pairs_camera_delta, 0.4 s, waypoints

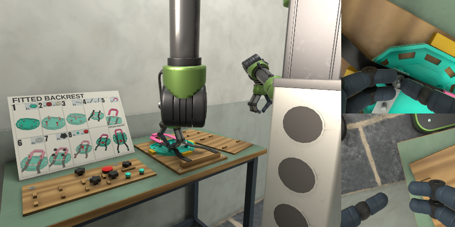R 429 -4 1041, 0 98 20, -90 9 -43, 23, tips 0 -20 129, 12 20 131, -12 20 131. L -2 142 925, -5 97 23, -83 -17 54, 4, tips 0 11 129, 12 -10 130, -12 -9 130. Base. Camera 355, 0 -98 -19

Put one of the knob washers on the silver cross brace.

R: position x=+0 y=+0 z=+1 grip=-1 thumb thumb_x=+0 thumb_y=+1 thumb_z=+0 index index_x=+0 index_y=-1 index_z=+0 middle middle_x=+0 middle_y=-1 middle_z=+0 | L: position x=+0 y=+1 z=+0 rotation rx=-0.1 ry=+0.5 rz=+0.0 grip=+1 thumb thumb_x=+0 thumb_y=+1 thumb_z=+0 index index_x=+0 index_y=-1 index_z=+0 middle middle_x=+0 middle_y=-1 middle_z=+0 | base forward=+0 left=+0 turn_left=+0.0
